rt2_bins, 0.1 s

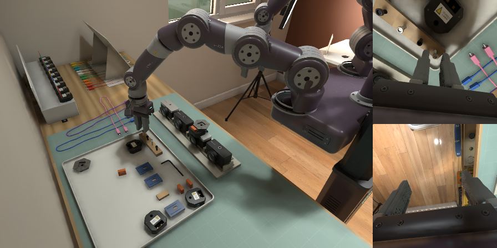R 348 44 220, 0 0 -100, 0 100 0, 94. L 460 520 59, 0 0 -100, 85 52 0, 22. Base. Camera -246 797 657, 65 -45 -62, -57 -82 0

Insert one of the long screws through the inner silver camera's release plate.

0 128 128 128 128 128 128 0 128 128 126 128 128 128 195 128 128 128
